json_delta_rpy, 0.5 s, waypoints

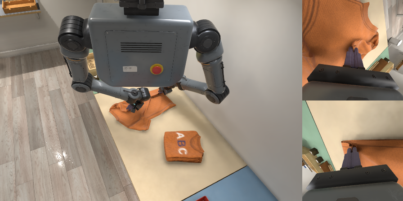R 420 -159 833, 46 26 -85, -74 -42 -53, 4. L 255 70 835, 26 46 -85, 41 75 52, 4. Base. Camera -685 13 1861, 70 -7 -71, -5 -100 5

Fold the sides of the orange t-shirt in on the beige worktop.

{"right": {"position": {"x": 0.3, "y": 0.0, "z": -0.2}, "rotation": {"roll": 0.0, "pitch": -0.1, "yaw": -0.1}, "grip": 0.00}, "left": {"position": {"x": -1.3, "y": 0.4, "z": -1.9}, "rotation": {"roll": 0.7, "pitch": -0.3, "yaw": 1.0}, "grip": 0.01}, "base": {"forward": 0.0, "left": 0.3, "turn_left": 0.0}}
